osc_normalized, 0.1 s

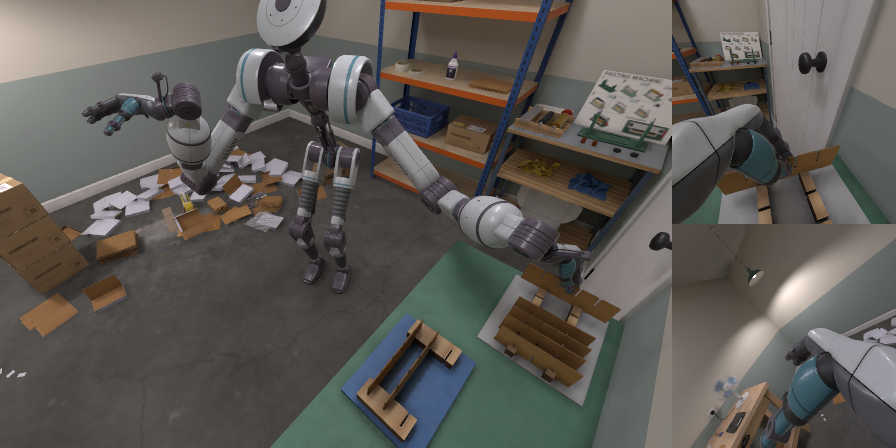R 610 -406 443, 92 -33 -22, -33 -94 7, 119, tips 21 -14 152, 30 130 154, 6 130 155. L 433 965 86, 19 47 -86, 92 -38 -1, 0, tips 22 -49 153, 31 -67 155, 6 -68 154. Base. Camera 1141 563 793, -68 -29 -67, -37 93 -3

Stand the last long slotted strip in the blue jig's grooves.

[0.000, 0.000, 0.000, 0.000, 0.000, 0.000, -1.00, 0.000, 0.000, 0.000, 0.000, 0.000, 0.000, 0.000, 0.000, 0.000, 0.011, -0.009, 0.133, 0.000, 0.000, 0.000, 1.00, 0.000, 0.000, 0.000, 0.000, 0.000, 0.000, 0.000, 0.000, 0.000, 0.000, 0.000, 0.000]
